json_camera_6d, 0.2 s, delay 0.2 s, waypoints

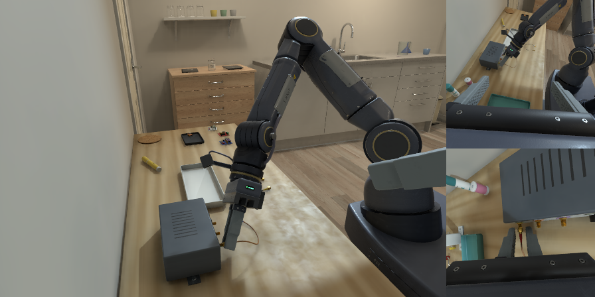R 12 184 552, -26 94 -24, -20 19 96, 17. L 178 5 228, -25 21 94, 92 -25 30, 110. Camera 431, -3 -92 -39
{"right": {"position": [0.012, 0.184, 0.552], "rotation": [-0.946, -0.295, -0.133, -0.195, 0.191, 0.962], "gripper": 0.017}, "left": {"position": [0.178, 0.005, 0.228], "rotation": [-0.297, -0.946, 0.133, 0.921, -0.247, 0.302], "gripper": 0.110}}

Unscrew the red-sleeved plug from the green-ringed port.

{"right": {"position": [0.012, 0.183, 0.554], "rotation": [-0.974, -0.226, 0.032, -0.110, 0.589, 0.801], "gripper": 0.017}, "left": {"position": [0.178, 0.004, 0.230], "rotation": [-0.297, -0.946, 0.134, 0.921, -0.246, 0.302], "gripper": 0.110}}
